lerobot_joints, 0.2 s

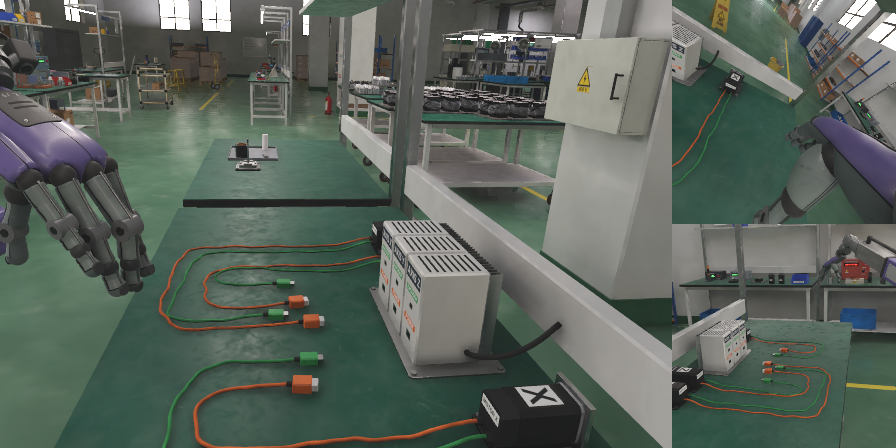R joints 27 110 187 16 -77 -26, 723 -265 339, 0 0 -100, 100 0 0, 93, tips 15 -10 122, 21 103 119, 4 105 123, -13 105 119, -28 101 98. Torso joints 611. Base. Camera 1006 -563 499, -23 92 -32, 97 25 4
{"j1.pos": 26.5, "j2.pos": 110.1, "j3.pos": 187.2, "j4.pos": 16.0, "j5.pos": -76.6, "j6.pos": -25.6, "grip.pos": 100, "thumb_x.pos": 14.8, "thumb_y.pos": -9.7, "thumb_z.pos": 122.0, "index_x.pos": 21.3, "index_y.pos": 103.4, "index_z.pos": 119.1, "middle_x.pos": 3.9, "middle_y.pos": 105.1, "middle_z.pos": 122.9, "ring_x.pos": -12.6, "ring_y.pos": 105.3, "ring_z.pos": 119.5, "little_x.pos": -28.3, "little_y.pos": 101.5, "little_z.pos": 98.4, "t1.pos": 611.0, "forward.pos": 0.0, "left.pos": 0.0, "turn_left.pos": 0.0}

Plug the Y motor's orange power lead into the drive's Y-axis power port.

{"j1.pos": 26.5, "j2.pos": 110.1, "j3.pos": 187.3, "j4.pos": 16.0, "j5.pos": -76.6, "j6.pos": -25.6, "grip.pos": 100, "thumb_x.pos": 14.8, "thumb_y.pos": -9.7, "thumb_z.pos": 122.0, "index_x.pos": 21.3, "index_y.pos": 103.4, "index_z.pos": 119.1, "middle_x.pos": 3.9, "middle_y.pos": 105.1, "middle_z.pos": 122.9, "ring_x.pos": -12.6, "ring_y.pos": 105.3, "ring_z.pos": 119.5, "little_x.pos": -28.3, "little_y.pos": 101.5, "little_z.pos": 98.4, "t1.pos": 611.1, "forward.pos": 0.0, "left.pos": 0.0, "turn_left.pos": 0.0}
